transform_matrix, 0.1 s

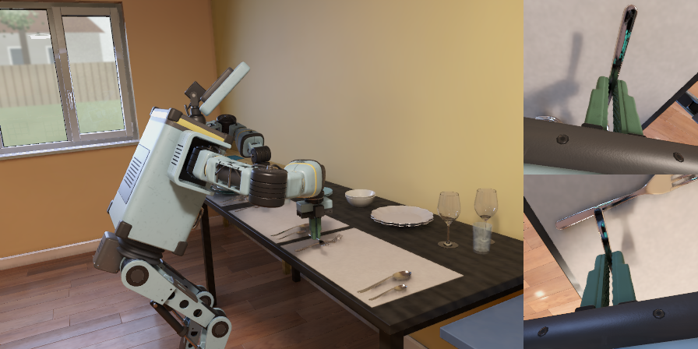R 392 -395 66, 1 1 -100, 99 -14 1, 6. L 424 85 72, 0 0 -100, -93 -37 0, 8. Base. Camera -304 -1546 566, 40 89 -21, 91 -42 -7
right matrix: 0.137 0.991 0.010 0.392 0.991 -0.137 0.008 -0.395 0.010 0.008 -1.000 0.066; gripper: 0.006
left matrix: 0.369 -0.929 0.003 0.424 -0.929 -0.369 -0.004 0.085 0.005 -0.001 -1.000 0.072; gripper: 0.008
base: 0.000 0.000 0.000

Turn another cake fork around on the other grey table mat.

right matrix: -0.159 0.987 0.007 0.391 0.987 0.159 0.011 -0.379 0.010 0.008 -1.000 0.067; gripper: 0.000
left matrix: 0.047 -0.999 0.001 0.421 -0.999 -0.047 -0.005 0.100 0.005 -0.001 -1.000 0.072; gripper: 0.000
